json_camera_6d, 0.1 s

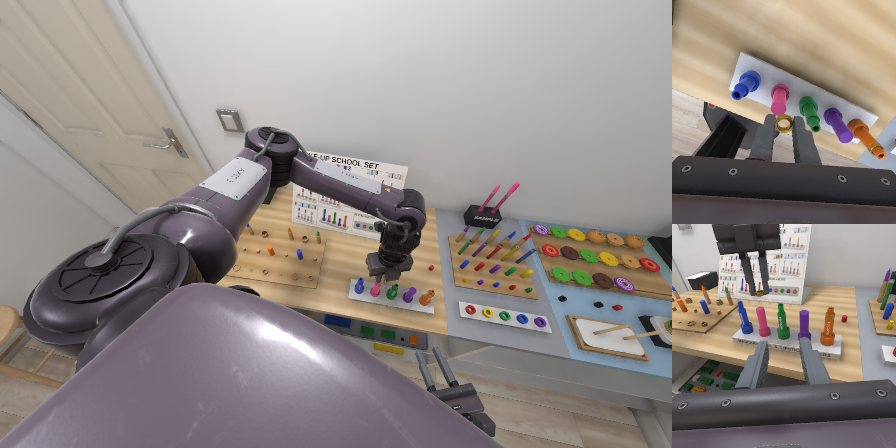R 224 318 543, -17 -63 76, 99 -14 10, 33. L 139 159 664, 0 61 79, 99 -13 10, 18. Base. Head 34 53. Camera 768, 0 -60 -80
{"right": {"position": [0.224, 0.318, 0.543], "rotation": [-0.038, -0.763, -0.645, 0.986, -0.135, 0.102], "gripper": 0.033}, "left": {"position": [0.139, 0.159, 0.664], "rotation": [-0.160, -0.780, 0.605, 0.987, -0.127, 0.098], "gripper": 0.018}, "base": [0.000, 0.000, 0.000], "head": [0.587, 0.921]}

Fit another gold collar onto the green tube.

{"right": {"position": [0.224, 0.318, 0.543], "rotation": [-0.039, -0.763, -0.645, 0.985, -0.136, 0.102], "gripper": 0.033}, "left": {"position": [0.173, 0.165, 0.661], "rotation": [-0.160, -0.781, 0.603, 0.987, -0.127, 0.097], "gripper": 0.000}, "base": [0.000, 0.000, 0.000], "head": [0.587, 0.921]}
